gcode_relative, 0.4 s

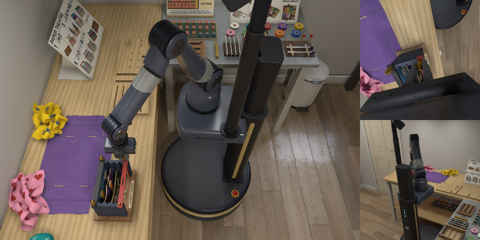R 366 331 192, 1 0 -100, -100 -5 -1, 15. Base. Camera 104 876 1293, 4 -56 -83, -100 -7 0

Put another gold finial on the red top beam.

G91 G1 X0.1 Y0.3 Z-3.6 A0.0 B0.0 C0.0 S0.0
